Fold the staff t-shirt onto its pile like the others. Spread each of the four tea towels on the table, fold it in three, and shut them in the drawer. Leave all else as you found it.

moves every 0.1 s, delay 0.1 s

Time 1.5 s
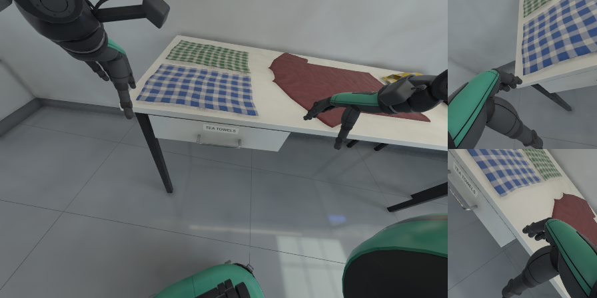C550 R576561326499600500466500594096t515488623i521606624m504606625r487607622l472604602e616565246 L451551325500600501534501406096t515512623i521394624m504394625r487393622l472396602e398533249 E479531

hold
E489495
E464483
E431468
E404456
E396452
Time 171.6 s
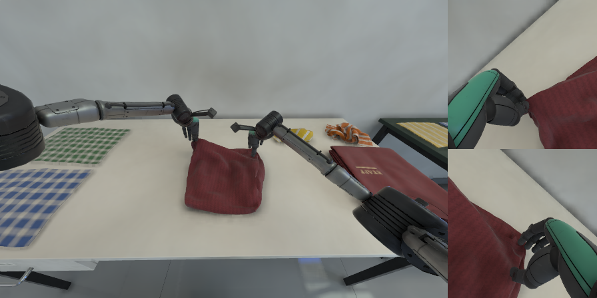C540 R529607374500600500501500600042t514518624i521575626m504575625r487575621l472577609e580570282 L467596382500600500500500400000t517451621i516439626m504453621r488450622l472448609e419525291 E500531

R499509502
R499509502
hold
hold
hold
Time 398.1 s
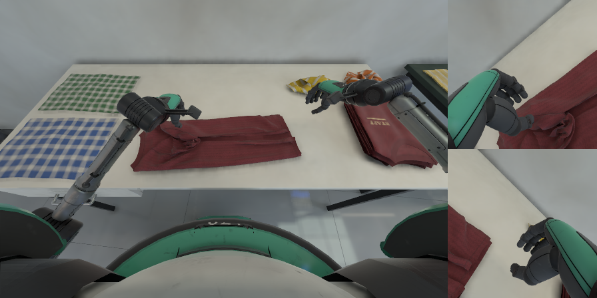C559 R581598356496598519480481596030t515524624i521569625m504569625r488570622l472571609e616564244 L461596338500598520501520402030t515476624i521430625m504431625r488430622l472428609e405588249 E500554

R492500501 B499492500
R491499501 B499491500
R489499501 L500500500 B499489500
R488499501 B498488500
R488500502 B498488500
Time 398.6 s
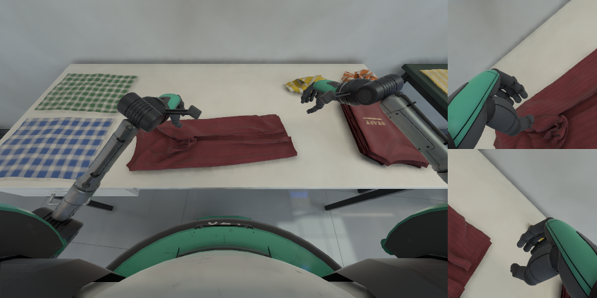C559 R577598356496598519480481596030t515524624i521569625m504569625r488570622l472571609e615566246 L461596338500598520501519402030t515476624i521430625m504431625r488430622l472428609e405588249 E500554

R488500502 B498487500
R486499501 B499486500
R485500502 B498485500
R485501502 B498484500
R484500502 B498484500
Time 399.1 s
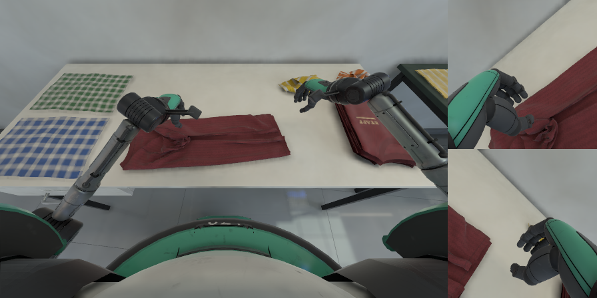C559 R569598357496598519480481596030t515524624i521569625m504569625r488570622l472571609e612570249 L461596338500598519501519402030t515476624i521430625m504431625r488430622l472428609e406588248 E500554

R484499501 B498483500
R483500502 B497483500
R483499502 B497482500
R482499502 B498483500
R482499502 B498482500
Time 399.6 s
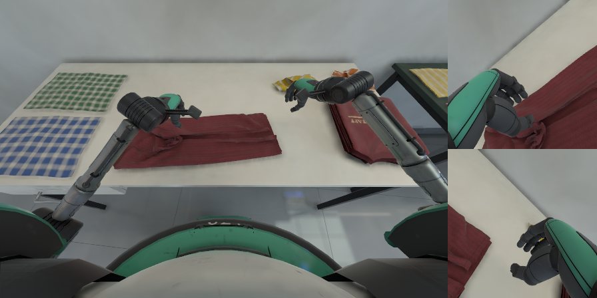C559 R560598359496598519480481596030t515524624i521569625m504569625r488570622l472571609e607574254 L461596338500598520501520402030t515476624i521430625m504431625r488430622l472428609e406588249 E500554

R482500502 B498482501
R482500502 B498482501
R482500502 B498482500
R482499502 B497482499
R483500502 B497482500
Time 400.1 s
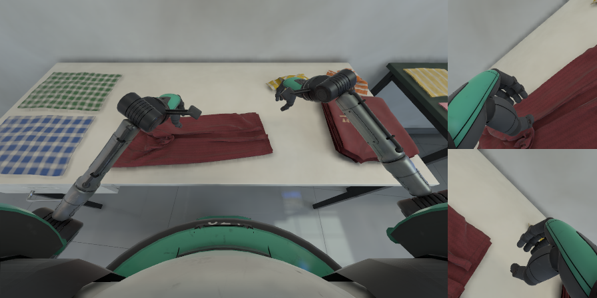C559 R551598360496598519480481596030t515524624i521569625m504569625r488570622l472571609e602577258 L461596338500598519501519402030t515476624i521430625m504431625r488430622l472428609e406588248 E500554

R483499502 B498483500
R483500502 B498483500
R483500503 B498483500
R484500502 B498484501
R485499501501500500500 B498484500
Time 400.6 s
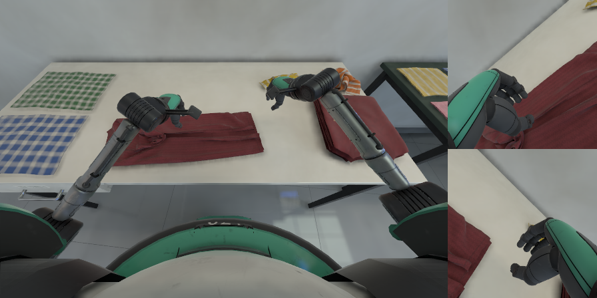C559 R543598361496598519480481596030t515524624i521569625m504569625r488570622l472571609e597579261 L461596338500598519501519402030t515476624i521430625m504431625r488430622l472428609e405588248 E500554

R486500502 B498485500
R486499502 B498486500
R487500501 B498487500
R487500501 B498487500
R488500501 B499488500
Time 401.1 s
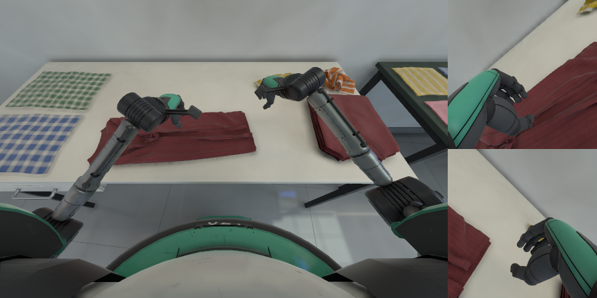C559 R535598362496598519480480596030t515524624i521569625m504569625r488570622l472571609e592581264 L461596338500598519501519402030t515476624i521430625m504431625r488430622l472428609e406588248 E500554

R489499501 B499490500
R491499502 B499491500
R491500502 B498491500
R492500500 B499492500
R494500500 B499493500
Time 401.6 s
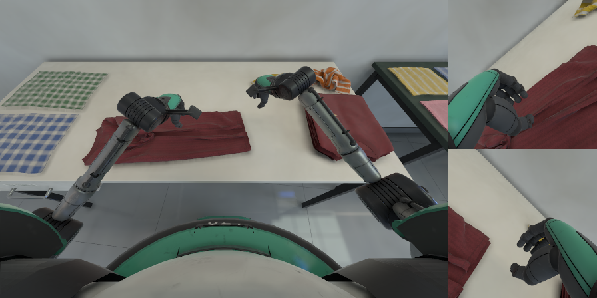C559 R530598362496598519480480596030t515524624i521569625m504569625r488570622l472571609e589582267 L461596338500598519501519402030t515476624i521430625m504431625r488430622l472428609e406588248 E500554

R496499500 B500495500
R496500501 B499496500
R496500500 B500497500
hold
R499499500
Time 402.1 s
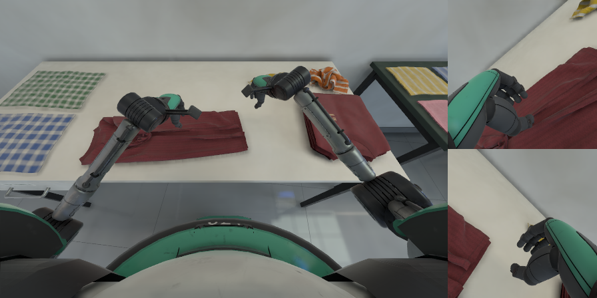C559 R528598362496598519480480596030t515524624i521569625m504569625r488570622l472571609e587582268 L461596338500598520501520402030t515476624i521430625m504431625r488430622l472428609e405588249 E500554

hold
hold
hold
hold
R499500502t500498500i500502500m500502500r500502499l500503500 L505500499t500501500i500499500m500499500r500499500l500499500
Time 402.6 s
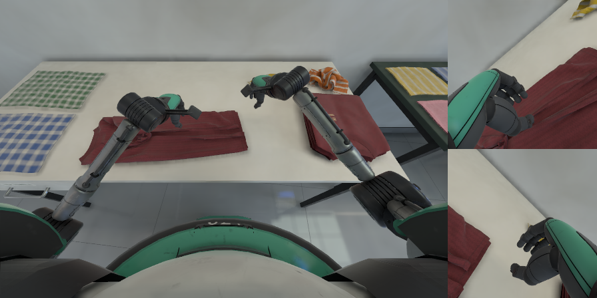C559 R528598362496598519480480596030t515524624i521569625m504569625r488570622l472571609e587582268 L461596338500598519501519402030t515476624i521430625m504431625r488430622l472428609e405588249 E500554

R496500505499500500500t500497500i500503500m500503500r500503499 L512500497499501500500t500503500i500497500m500497500r500497500l500497500
R492500510498500500500r500503500l500503500 L523500495498502500500
R490501514498500499500 L532501494498502500500
R487503517497500499500 L540504492497503500500
R486504519497500499500 L543505491497503501500
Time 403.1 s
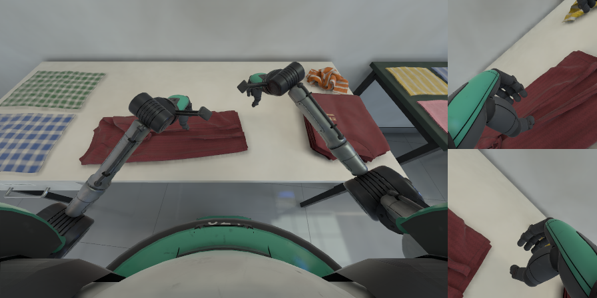C559 R524599367497599517479483596036t515521624i521572625m504572625r487573622l472575609e582581273 L471596336501598517498517402035t515478624i521427625m504428625r488427622l472425609e413591253 E500554

R485505518497500500500 L543506491497504501500
R485507517497500499500 L541508492497504500500
R486508515497501499500 L539510493496504500500
R486509513497501499500 L537511493496504500500
R487511511497500500500 L535512494497503500500
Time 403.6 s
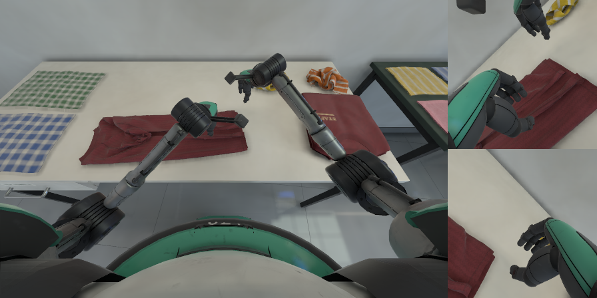C559 R517603375498599510480489597036t515521624i521572625m504572625r487573622l472575609e572578281 L492601331500599511492511401036t515478624i521427625m504428626r488427622l472425609e428593259 E500554

R487511510497500500500 L533514495497503500500e519501506
R488513507497500499500 L530515496497503500500e514498510
R488514505497500499500 L528516497496504500500e508495514
R488520504497500499500 L526521497496502500500e509497510
R489524503497500500500 L523526498497501500500
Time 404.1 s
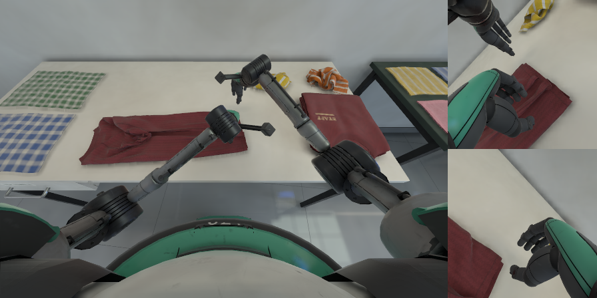C559 R511609379499600505479495598036t515521624i521572625m504572625r487573622l472575609e565577284 L507607329500600505486505401036t515478624i521427625m504428626r488427622l472425609e434593263 E500554

R490528502498500500500 L520529499497500500500
R492528501498500499500 L516529499
R494522500 L511522499498500500500
R496514500499500500500 L505514499
L502505500
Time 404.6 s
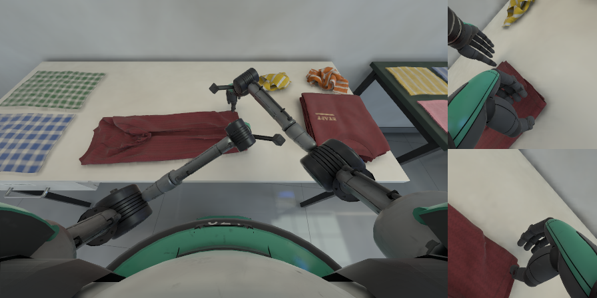C559 R506622379500600500479500598036t515521624i521572625m504572625r487573622l472575609e559577285 L516621328499600500486500401036t515478624i521427625m504428626r488427622l472425609e440593263 E500554

R500501500
hold
hold
R500501500 L500501500
R500503500 L500503500
R500506500 L500506499
